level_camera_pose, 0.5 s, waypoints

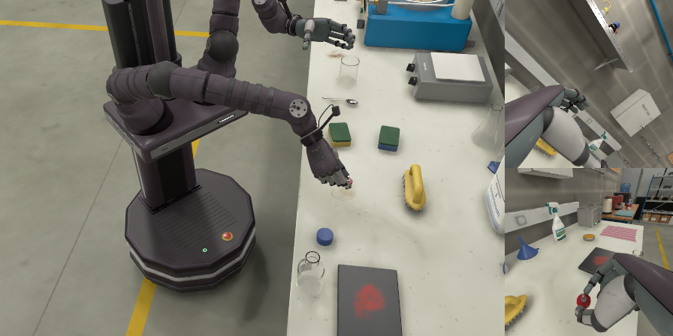R 257 1045 987, 57 82 4, 7 0 -100, 12, tips 16 22 139, 15 60 140, 7 36 70, -9 35 61, -22 34 55. L 208 783 1277, 20 -3 -98, -98 9 -20, 114, tips 15 24 137, 21 -109 141, 4 -109 141, -13 -110 136, -28 -111 118. Camera 1209, -1 71 70, 100 1 0
R564761497557582504507500400012t500500500i500500500m500500500r500500500l500500500 L552696569520497402402509480114t500500500i500500500m500500500r500500500l500500500

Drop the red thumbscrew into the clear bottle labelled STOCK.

R541754461557582492487500401000t500505499i500496499m500500501r500499501l500499501
